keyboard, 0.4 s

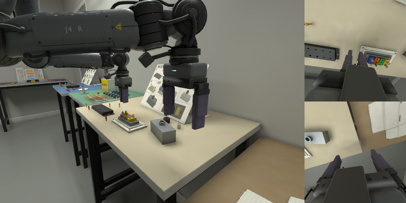R 69 126 346, 0 100 0, 50 0 -87, 94. L -153 190 783, 0 100 -1, 62 -1 -79, 20. Base. Camera 280, 0 25 97, 100 2 0

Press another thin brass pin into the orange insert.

L> a31 w88
